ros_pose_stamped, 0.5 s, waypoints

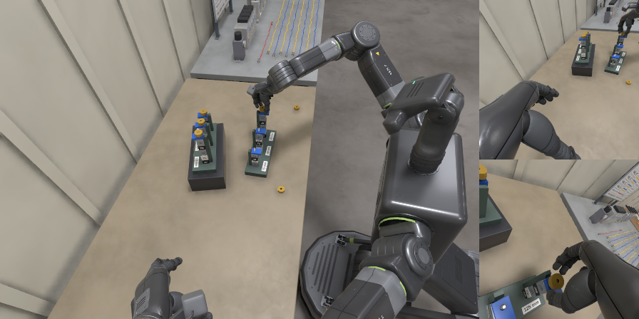R 555 -208 174, 0 0 -100, 77 -64 0, 34, tips 14 22 125, 24 71 126, 6 71 126, -10 41 63, -21 39 57. L 436 484 335, -21 -37 -90, -87 50 0, 96, tips 15 12 123, 21 -106 124, 4 -106 125, -13 -107 122, -28 -104 102. Base. Camera 257 557 871, 31 -56 -77, -91 -40 -8
right_pose: {position: {x: 0.5551, y: -0.2079, z: 0.1741}, orientation: {x: -0.905, y: -0.426, z: -0.002, w: 0.001}}
right_gripper: {position: 0.0339}
right_thumb: {thumb_x: 0.0144, thumb_y: 0.0223, thumb_z: 0.1245}
right_index: {index_x: 0.0236, index_y: 0.0714, index_z: 0.1260}
right_middle: {middle_x: 0.0065, middle_y: 0.0710, middle_z: 0.1255}
right_ring: {ring_x: -0.0096, ring_y: 0.0409, ring_z: 0.0632}
right_little: {little_x: -0.0213, little_y: 0.0392, little_z: 0.0573}
left_pose: {position: {x: 0.4357, y: 0.4843, z: 0.3345}, orientation: {x: 0.488, y: -0.845, z: 0.108, w: 0.190}}
left_gripper: {position: 0.0960}
left_thumb: {thumb_x: 0.0150, thumb_y: 0.0120, thumb_z: 0.1231}
left_index: {index_x: 0.0211, index_y: -0.1057, index_z: 0.1242}
left_middle: {middle_x: 0.0040, middle_y: -0.1062, middle_z: 0.1253}
left_ring: {ring_x: -0.0126, ring_y: -0.1069, ring_z: 0.1215}
left_little: {little_x: -0.0282, little_y: -0.1044, little_z: 0.1022}
base: {forward: 0.0000, left: 0.0000, turn_left: 0.000}

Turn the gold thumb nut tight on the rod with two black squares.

right_pose: {position: {x: 0.5313, y: -0.2241, z: 0.1765}, orientation: {x: -0.899, y: -0.438, z: -0.001, w: -0.001}}
right_thumb: {thumb_x: 0.0145, thumb_y: 0.0225, thumb_z: 0.1246}
right_index: {index_x: 0.0236, index_y: 0.0714, index_z: 0.1250}
right_middle: {middle_x: 0.0065, middle_y: 0.0711, middle_z: 0.1255}
right_ring: {ring_x: -0.0096, ring_y: 0.0398, ring_z: 0.0660}
right_little: {little_x: -0.0214, little_y: 0.0392, little_z: 0.0597}
left_pose: {position: {x: 0.4366, y: 0.4850, z: 0.3341}, orientation: {x: 0.488, y: -0.845, z: 0.108, w: 0.190}}
base: {forward: 0.0003, left: 0.0002, turn_left: 0.000}
